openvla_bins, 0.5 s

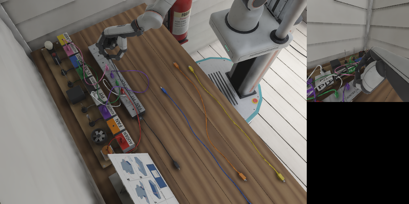R -214 -206 1220, -35 79 51, -91 -41 1, 0, tips 23 50 154, 26 79 157, 9 64 89, -15 61 79, -32 60 72. Base. Camera 1119, 0 -46 -89

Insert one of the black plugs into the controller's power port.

100 107 180 91 161 130 0 128 128 128 128 128 128 128 128 128 128 128 128 128 128 128 128 128 128
